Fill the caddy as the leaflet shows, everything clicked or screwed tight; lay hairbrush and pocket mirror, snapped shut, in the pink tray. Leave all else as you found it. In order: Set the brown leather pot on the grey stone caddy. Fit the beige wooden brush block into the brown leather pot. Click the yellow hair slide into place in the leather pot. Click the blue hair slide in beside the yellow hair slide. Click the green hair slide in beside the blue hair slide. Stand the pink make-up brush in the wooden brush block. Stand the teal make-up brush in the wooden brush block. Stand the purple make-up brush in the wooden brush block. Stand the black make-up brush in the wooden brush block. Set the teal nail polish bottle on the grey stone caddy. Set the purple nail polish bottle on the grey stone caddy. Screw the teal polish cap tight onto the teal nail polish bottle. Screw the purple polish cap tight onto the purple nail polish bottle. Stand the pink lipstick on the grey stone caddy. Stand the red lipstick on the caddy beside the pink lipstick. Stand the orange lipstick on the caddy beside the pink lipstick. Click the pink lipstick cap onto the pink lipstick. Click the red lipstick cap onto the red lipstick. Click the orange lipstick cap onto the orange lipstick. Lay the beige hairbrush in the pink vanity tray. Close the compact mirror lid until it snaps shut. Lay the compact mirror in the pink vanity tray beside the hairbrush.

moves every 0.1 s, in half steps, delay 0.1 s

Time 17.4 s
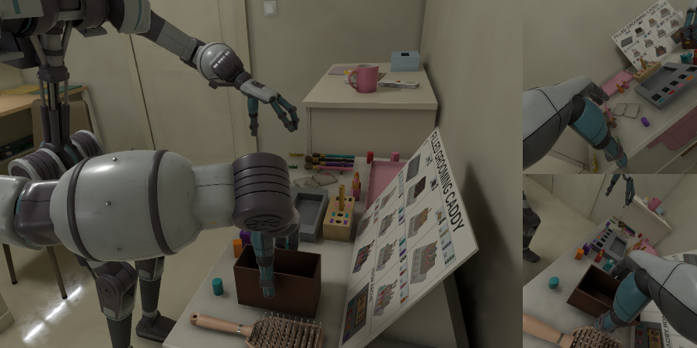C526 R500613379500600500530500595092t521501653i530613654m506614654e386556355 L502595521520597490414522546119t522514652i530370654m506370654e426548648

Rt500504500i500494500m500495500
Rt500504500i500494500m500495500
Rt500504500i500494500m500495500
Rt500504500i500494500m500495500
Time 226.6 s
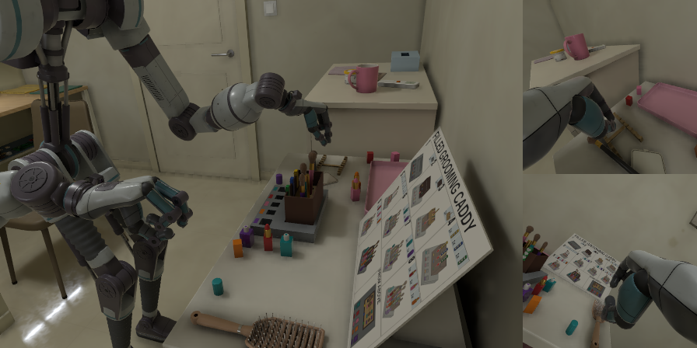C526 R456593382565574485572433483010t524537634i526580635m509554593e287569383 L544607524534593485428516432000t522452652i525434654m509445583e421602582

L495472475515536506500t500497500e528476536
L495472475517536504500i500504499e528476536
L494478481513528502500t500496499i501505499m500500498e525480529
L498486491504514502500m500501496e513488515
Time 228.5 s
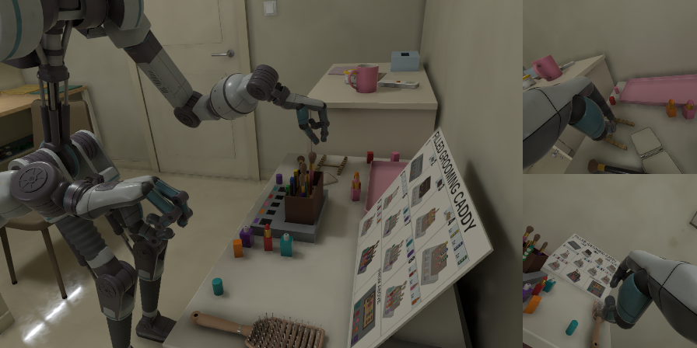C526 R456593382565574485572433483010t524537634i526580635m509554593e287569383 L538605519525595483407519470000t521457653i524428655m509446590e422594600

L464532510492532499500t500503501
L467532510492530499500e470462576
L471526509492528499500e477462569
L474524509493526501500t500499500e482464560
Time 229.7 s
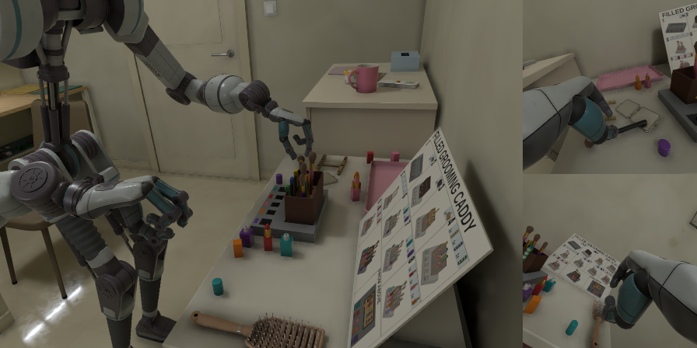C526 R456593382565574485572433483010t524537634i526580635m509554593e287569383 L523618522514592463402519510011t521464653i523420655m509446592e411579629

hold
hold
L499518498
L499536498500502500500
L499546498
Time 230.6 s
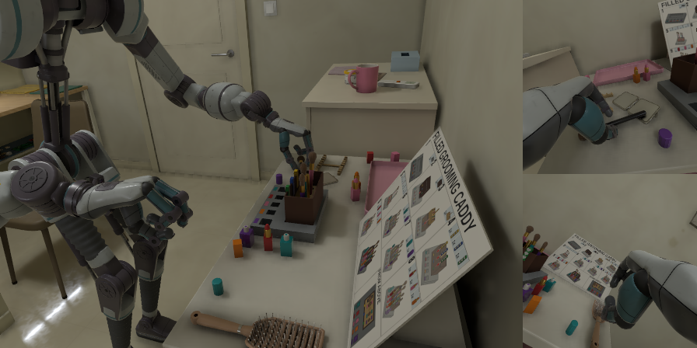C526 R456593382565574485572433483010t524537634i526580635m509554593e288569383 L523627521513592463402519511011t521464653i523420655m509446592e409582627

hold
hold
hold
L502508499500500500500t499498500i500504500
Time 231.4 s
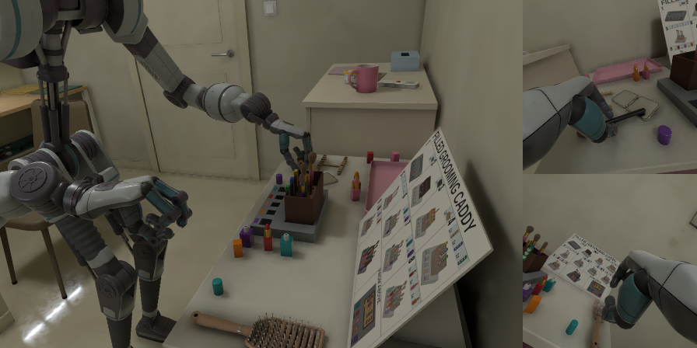C526 R456593382565574485572433483010t524537634i526580635m509554593e287569383 L523628522513592463402518512003t523459653i524425655m509446592e408582627

Lt498497500i500506500
Lt498500500i500503499
Lt499496499i501506498m500500499
Lt499493497i501509496m500501496
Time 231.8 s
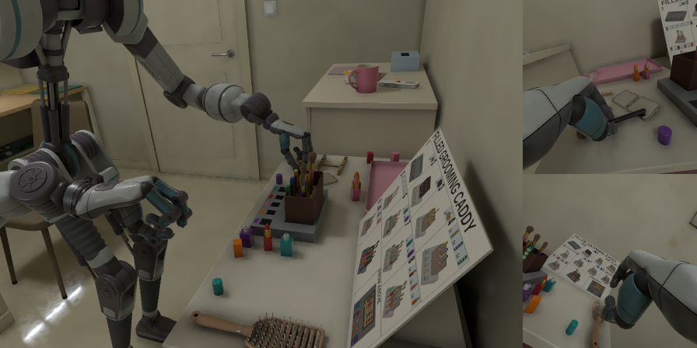C526 R456593382565574485572433483010t524537634i526580635m509554593e287569383 L523628522513592463402519511000t523458653i524429656m509446592e408582627

Lt499492497
Lt499491497i502509497m500500496
Lt499491498m500500496
Lm500500496
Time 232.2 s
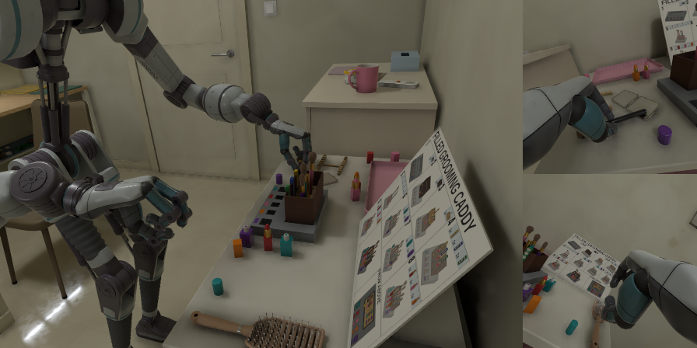C526 R456593382565574485572433483010t524537634i526580635m509554593e287569383 L523629522513592463402518511000t523458653i524431655m509446588e408582627

Lm500500496
hold
L503496500i501509497m500500496
L503476500
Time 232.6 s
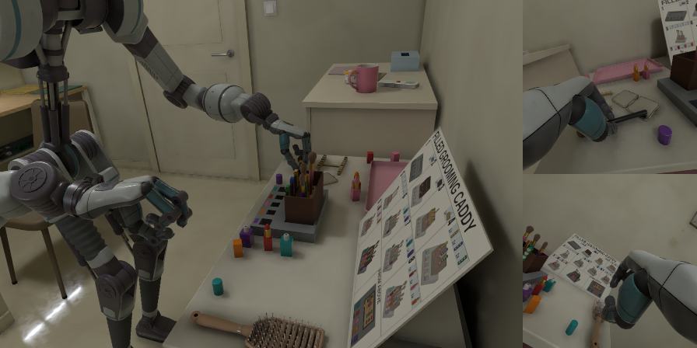C526 R456593382565574485572433483010t524537634i526580635m509554593e287569383 L523629522513592463402518511000t523457653i525430655m509446583e408582627

L503452495503504497500t500492498i500508498m500499497
L501434489506512495500t501495499i500505499
L497438481511522491500t502496499i501504499m500499501
L499448477512528487500t502495499m500500502
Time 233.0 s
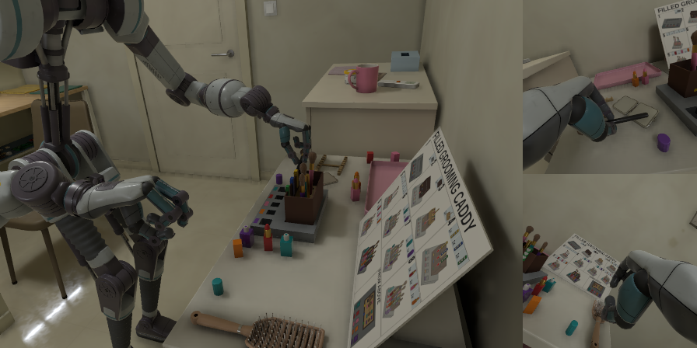C526 R456593382565574485572433483010t524537634i526580635m509554593e288569383 L523620521513592464403520515000t521457653i524430655m509445579e412579629

L501458473514532486500m500500503
L501462473517532486500i500505498e558448525
L501462473517534486500t501494498i500506498e558448522
L501460473514534486500t502492498i501507498m500500498e554450517
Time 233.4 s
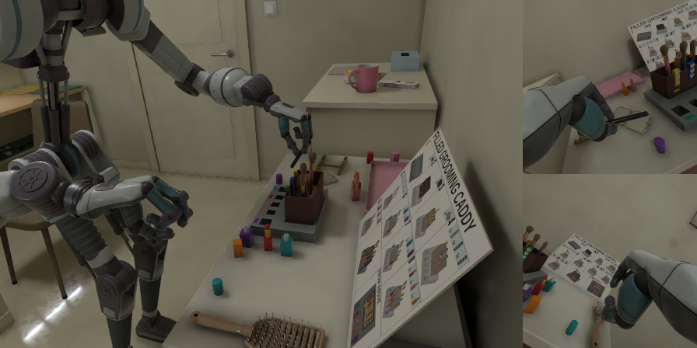C526 R456593382565574485572433483010t524537634i526580635m509554593e288569383 L523611516516594472411527537000t522458653i525430655m509445582e422570634

L501462473514534486500i501508498
L499462474515532487500t501491497i501509497m500499497
L498462473517532486500
L498462473517532486500
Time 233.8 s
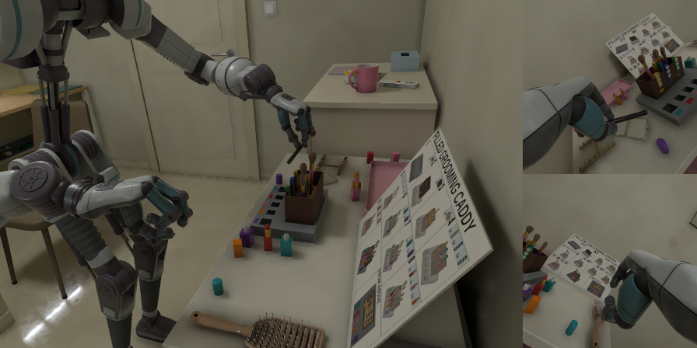C526 R456593382565574485572433483010t524537634i526580635m509554593e288569383 L524602510521596479428530562000t522457653i524431655m509444580e435559636

L500462472514534486500t502492498i501507498
L501462473514534486500t502491498i501508498
L499462474515534487500
L499462474515532487500i502509497
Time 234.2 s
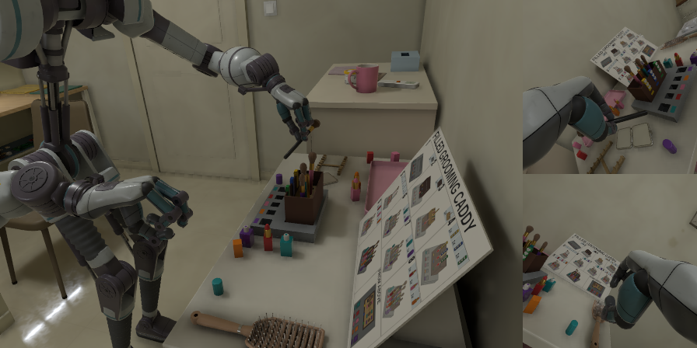C526 R456593382565574485572433483010t524537634i526580635m509554593e288569383 L524595505527595484445529579000t522457653i524430655m509444579e442553636

L499462474517532486500
L498464473515534484500t501492498i501508497
L498464473513534484500i501509497
L498468473511534485500t502491497
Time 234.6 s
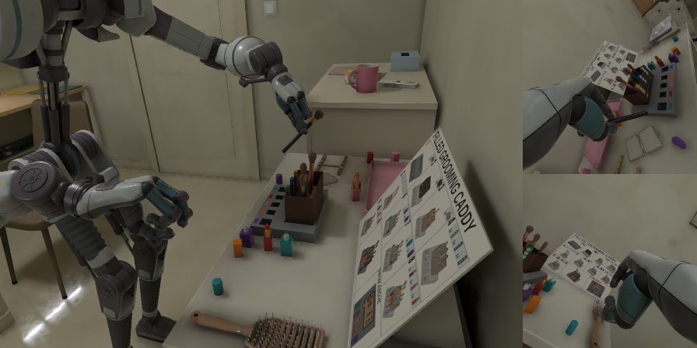C526 R456593382565574485572433483010t524537634i526580635m509554593e288569383 L524588500534593488469523592000t523457653i525430655m509444579e450547634

L499472474508534485500
L499476474506534482500
L499480474503534482500
L499482474500534482500
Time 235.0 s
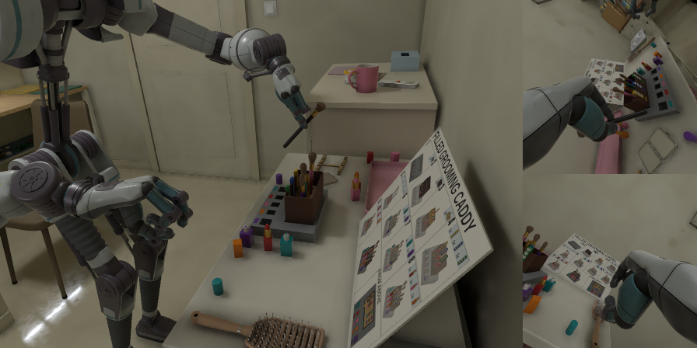C526 R456593382565574485572433483010t524537634i526580635m509554593e288569383 L524582494542589485494519598000t523457653i525430655m509444579e456542632

L500488482498526486500
L501496492
L500498497t501492498i501508497m500500499
Lt501495499i501505499m500501500
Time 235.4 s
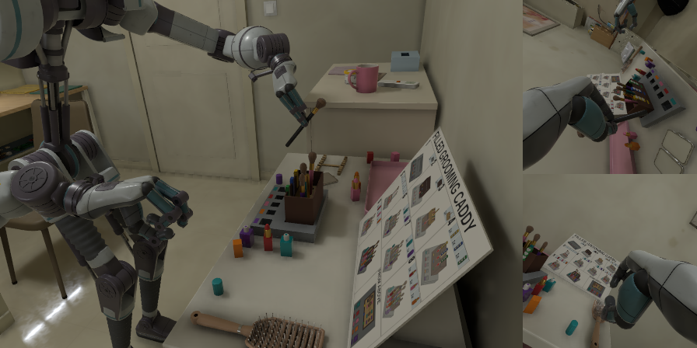C526 R456593382565574485572433483010t524537634i526580635m509554593e288569383 L524579490548585477514518597000t523457653i525430655m509444579e458540631

Lt501496499i500504499m500501502
L499500496499508496500m500501503
L500496487495520488500m500500503
L499496480493530482500m500500503
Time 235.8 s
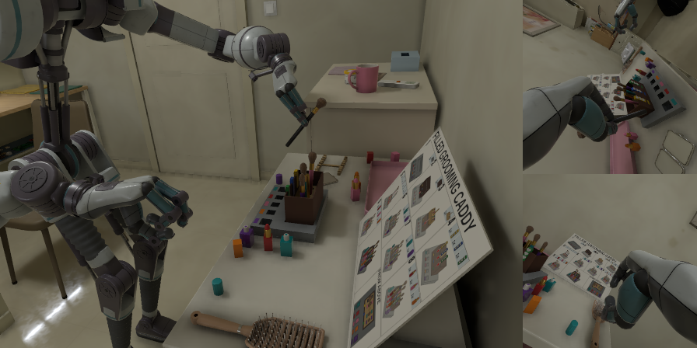C526 R456593382565574485572433483010t524537634i526580635m509554593e288569383 L524579490548584476516519597000t523457653i524430656m509445581e459540631

L500498479492532481500
L500504479489532481500t501494499i501506498m499500500
L500502479487532482500i501507498m500500498
L502504480487534482500t501492498i501507498m500500497
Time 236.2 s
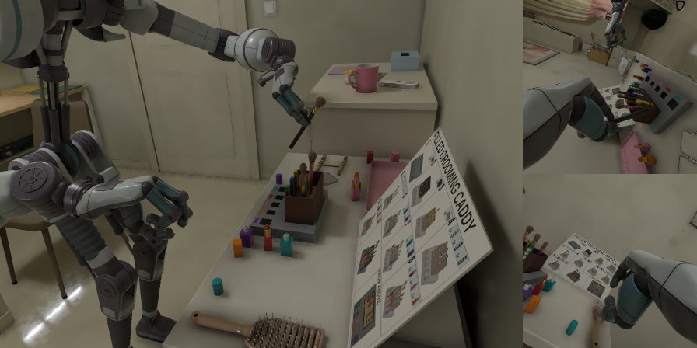C526 R456593382565574485572433483010t524537634i526580635m509554593e288569383 L524578485552576460539521590000t523457653i524430655m509445583e459540630

L503502479487534482500t501491497i501508497m500499497
L503504479487532482500t501490497i501509497
L502504477487532482500t501491497
L503504479489532481500t501492498m500500499
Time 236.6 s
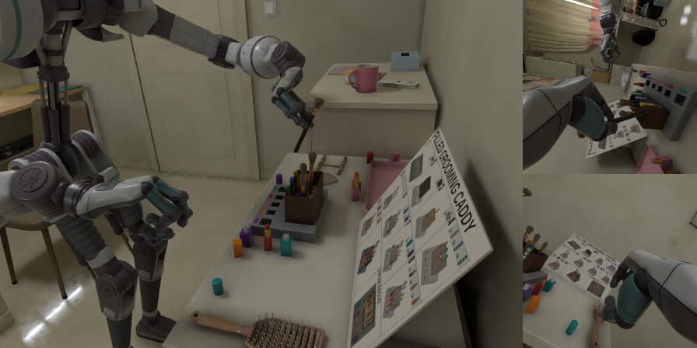C526 R456593382565574485572433483010t524537634i526580635m509554593e288569383 L524578479548563440564522574000t523457653i524430655m509444580e459549625

L503504479489532481500t501491498
L505504478488532479500t501493498i501508497
L503506476487532482500t501492497i501509497e512532456
L503504476487532482500t501491497
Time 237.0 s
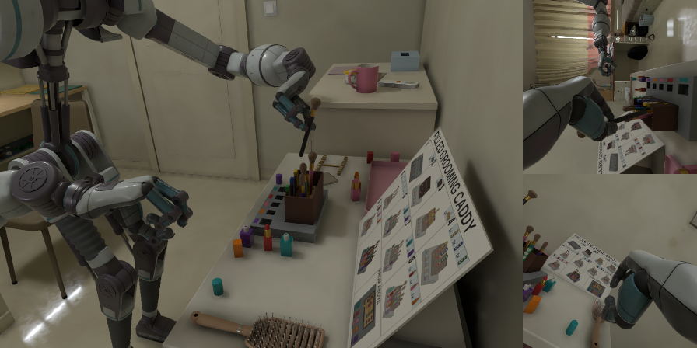C526 R456593382565574485572433483010t524537634i526580635m509554593e288569383 L524578475542552426580518557000t523457653i524430655m509444579e459556618

L505502478489530481500t501492498i501508498
L503504479490530482500t501494498i501507498
L504502481490526485500t501493498i501508497
L503504482492524488500t501491498i501509497
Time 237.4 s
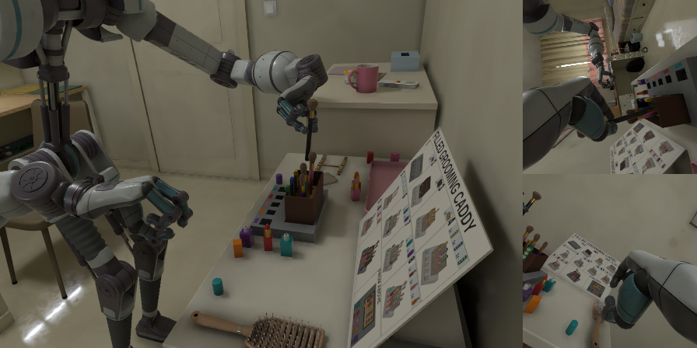C526 R456593382565574485572433483010t524537634i526580635m509554593e288569383 L524578470530540413592511537000t523457653i524430655m509444579e462562609

L504506483494520490500t501492498i501507498
L504514489495516491500t501493498i501506498
L501528492498510494500t501494498i501506498e506506482
L500530497t501497499i501504499m500500502
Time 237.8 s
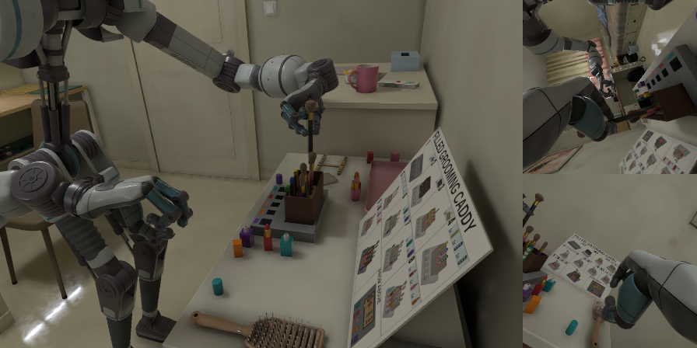C526 R456593382565574485572433483010t524537634i526580635m509554593e288569383 L524579466519533408597505522000t523457653i524430655m509444579e465564601

L502518499m500501503
Lt501496499m500501503
Lm500501502
hold
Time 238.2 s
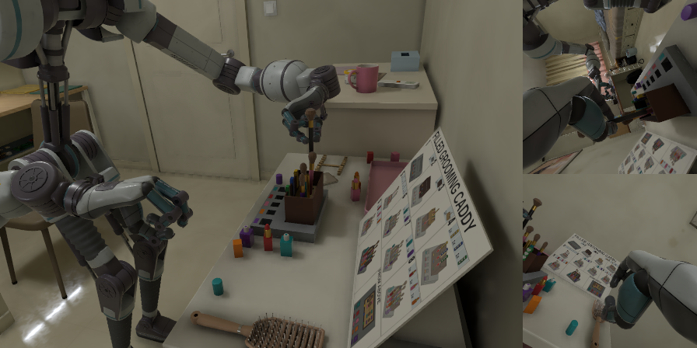C526 R456593382565574485572433483010t524537634i526580635m509554593e288569383 L525583466518533407598504520000t523457653i525430655m509445582e465565599

hold
L499516498502500499500
L499532498503500497500
L497542497
L500540500
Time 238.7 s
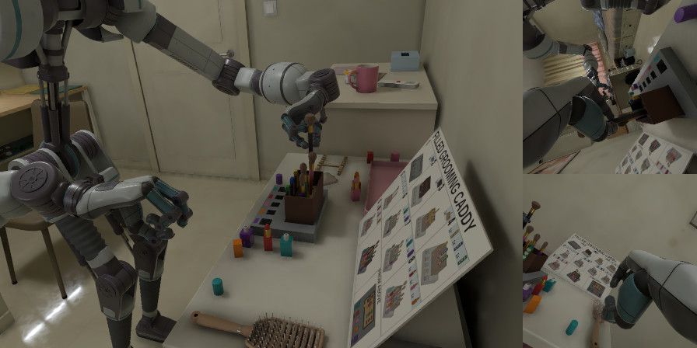C526 R456593382565574485572433483010t524537634i526580635m509554593e287569383 L524587465518534408598503520000t523457653i525429655m509446583e465566599

L500538500
L500530500e499502496
L500516500e502498499
hold
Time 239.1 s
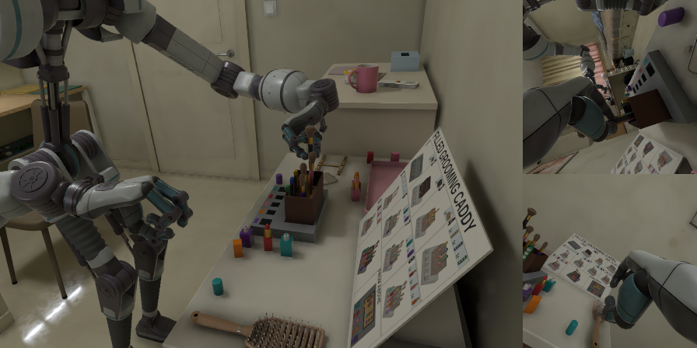C526 R456593382565574485572433483010t524537634i526580635m509554593e288569383 L524594465518534408598503520000t523457653i525429655m509446583e463568597

hold
hold
L500502500503500500500
L500506500
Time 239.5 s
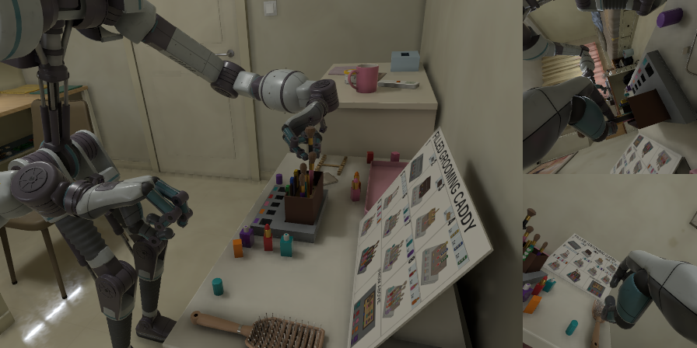C526 R456593382565574485572433483010t524537634i526580635m509554593e288569383 L524595465518534408598503520000t523457653i525429655m509446583e463568598

hold
L500504500
L500504500
L500508500
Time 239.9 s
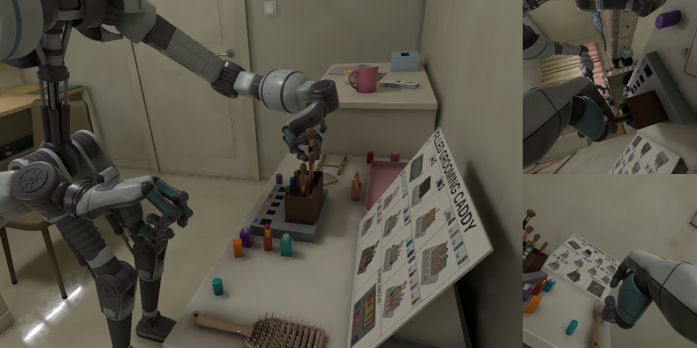C526 R456593382565574485572433483010t524537634i526580635m509554593e288569383 L524596465518535408598503520000t523457653i525429655m509446583e464568597

L500508500
L500508500
L500508500
L500510500
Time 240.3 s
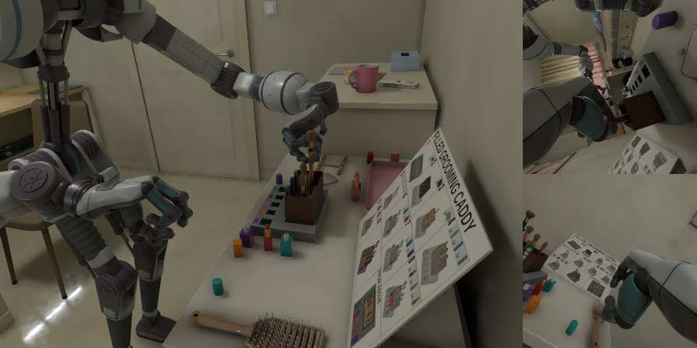C526 R456593382565574485572433483010t524537634i526580635m509554593e288569383 L524597465518535408598503520000t523457653i525429655m509446583e463568597

L500510500
L500508500
hold
L500502500
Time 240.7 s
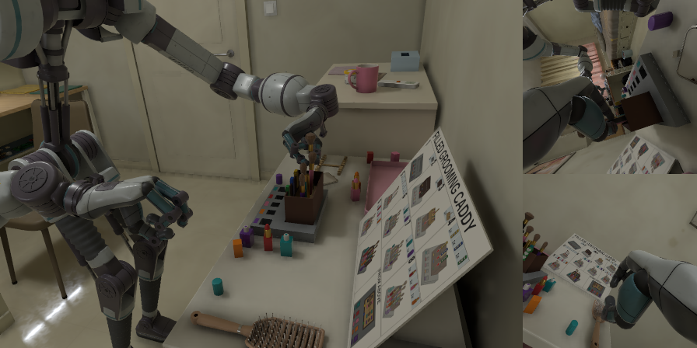C526 R456593382565574485572433483010t524537634i526580635m509554593e288569383 L524599465518535408598503520000t523457653i525429655m509446583e463569596

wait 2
L500508500
L500516500
L500520500
L500516500
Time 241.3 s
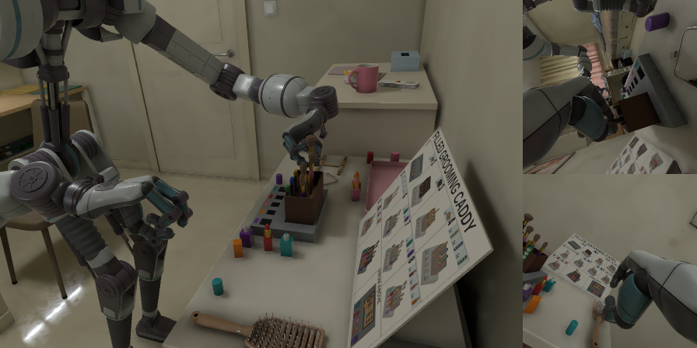C526 R456593382565574485572433483010t524537634i526580635m509554593e288569383 L524601465518535408598503520000t523457653i525429655m509446583e462570596

hold
hold
hold
hold
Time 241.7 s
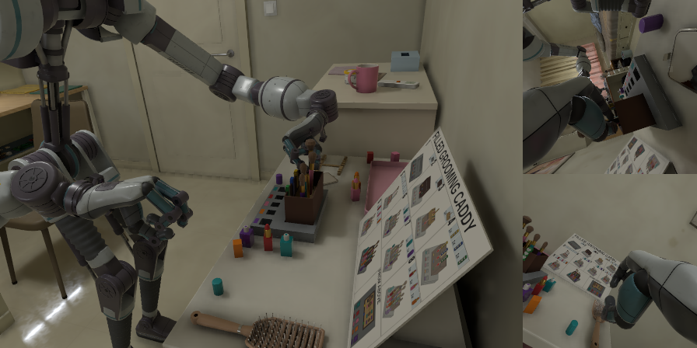C526 R456593382565574485572433483010t524537634i526580635m509554593e288569383 L524603465518535408598503520000t523457653i525429655m509446583e462571595

Lt500497500i500504499m500500501
Lt500499500i500501500
Lt500500499i500499500m500500499
Lt500500499m500500499
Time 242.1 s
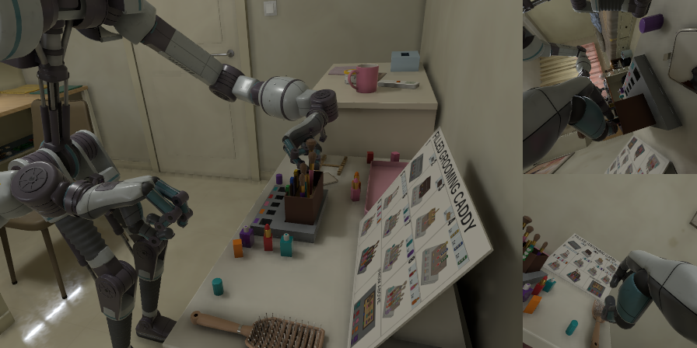C526 R456593382565574485572433483010t524537634i526580635m509554593e288569383 L524603465518535408598503520000t523458653i524429656m509446583e462571595

Lt500501500i500499500
Lt500502500i500499500
Lt500503500i500497499
Lt500504500i499494499m500500503
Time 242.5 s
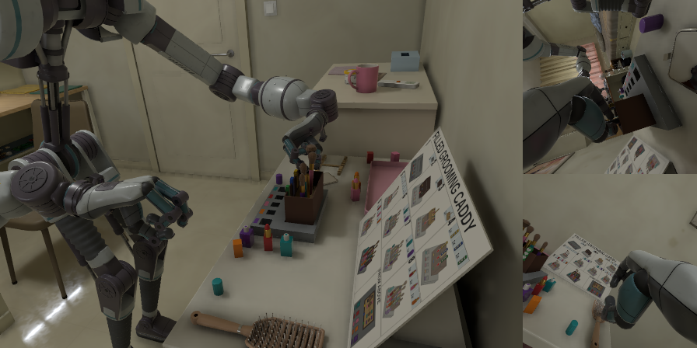C526 R456593382565574485572433483010t524537634i526580635m509554593e288569383 L524603465518535408598503520003t523460653i525427655m509446582e462571595

Lt499503501m500499505
Lm500499505
Lt499499500m500499504
hold
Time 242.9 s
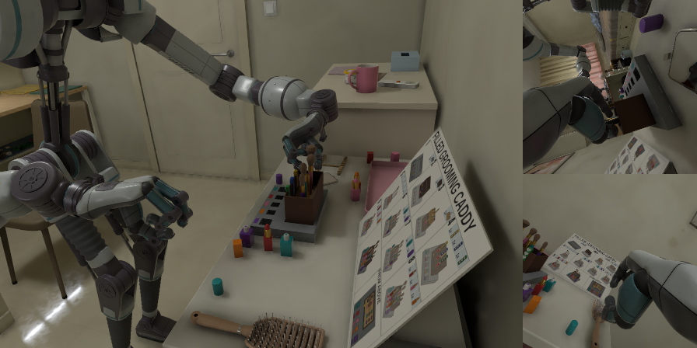C526 R456593382565574485572433483010t524537634i526580635m509554593e288569383 L524603465518535408598503520009t522463654i524422655m509445588e462571595

Lm500500503
hold
Lm500500502
Lm500501502
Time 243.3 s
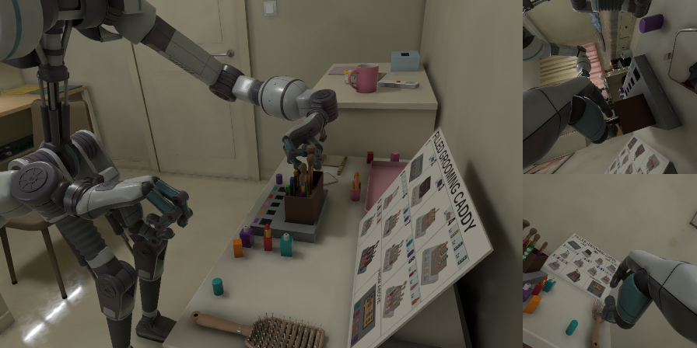C526 R456593382565574485572433483010t524537634i526580635m509554593e288569383 L524603465518535408598503520008t522462653i524422655m509445591e462571595

L500500503
L499496511
L495490522
L493484532e495488531
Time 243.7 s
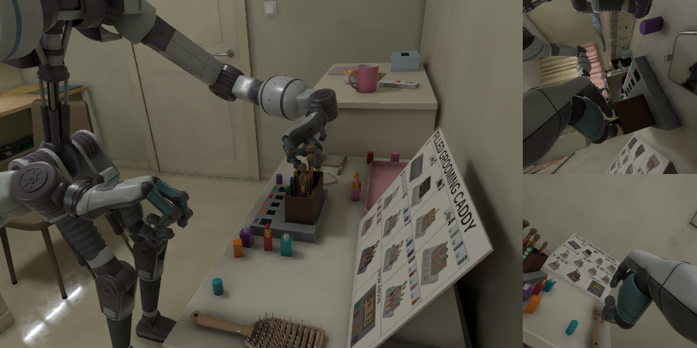C526 R456593382565574485572433483010t524537634i526580635m509554593e287569383 L524602467518535408598503520007t522462653i524422655m509446593e461570597

L491480536e496484535
L494482536500502500500
L495486531
L497492518
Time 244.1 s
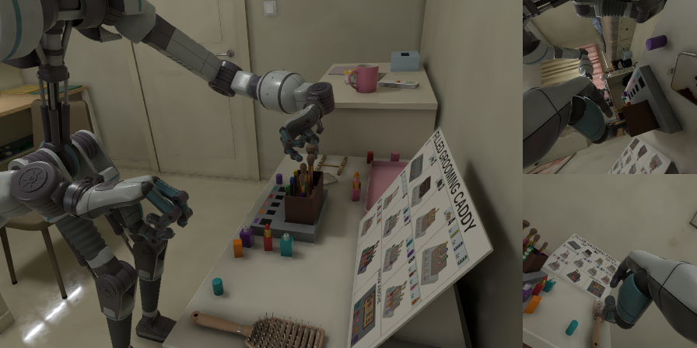C526 R456593382565574485572433483010t524537634i526580635m509554593e287569383 L523599474518535408598503520007t522462653i524422655m509446593e460568603

L498496507
L498498501
hold
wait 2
L479498494504494505500t499504500i499496500
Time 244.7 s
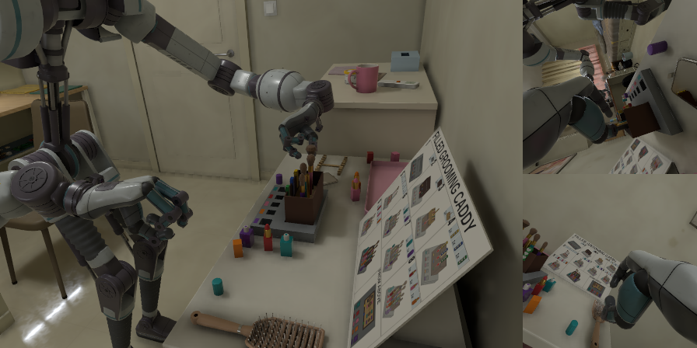C526 R456593382565574485572433483010t524537634i526580635m509554593e287569383 L522598476517535408598503519007t522462653i524422655m509446593e460567605

L455496491509488511500t500508500i499493500
L433496486516484515500t500510500i499490500
L425496482520480517500t500508500e483482545
L424494472522478520500e491478539
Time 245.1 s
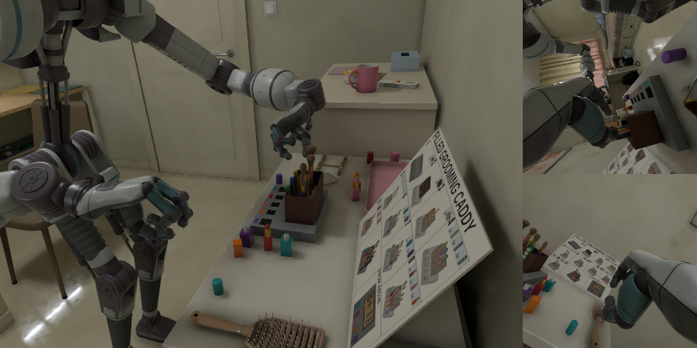C526 R456593382565574485572433483010t524537634i526580635m509554593e288569383 L515598474521542412596507527018t521469653i523415655m509446593e456567610

L430496467522476523500e501478526
L438494461522476523500e509480511
L444496456521476522500e519480497
L452494449521478522500
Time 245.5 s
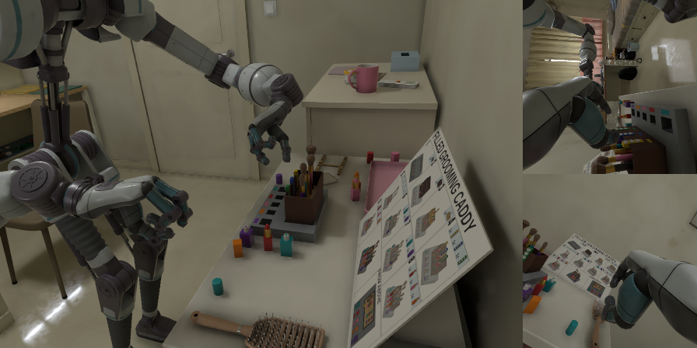C526 R456593382565574485572433483010t524537634i526580635m509554593e288569383 L500598468528560425588515545024t521473653i522411655m509446593e456562616

L459496446522478523500
L468496441524476522500
L475496437524476522500
L480496433524476522500
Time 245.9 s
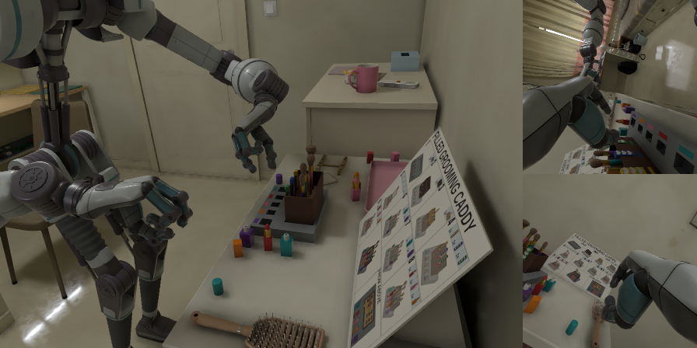C526 R456593382565574485572433483010t524537634i526580635m509554593e288569383 L492597458529575441576519562024t521473653i522411655m509446593e463559610

L486498431522476523500
L493502430522476523500
L500508429524476522500
L509512430522476520500
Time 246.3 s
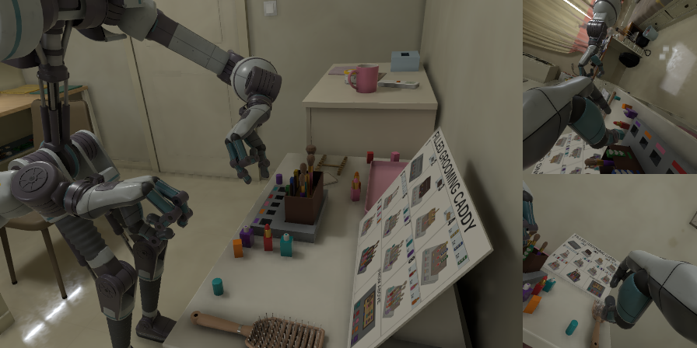C526 R456593382565574485572433483010t524537634i526580635m509554593e288569383 L489598444525588459561519577024t521473653i522411655m509446593e472560595

L516516429522476520500
L524522430522476520500
L533524430522478520500
L538528436521480519500
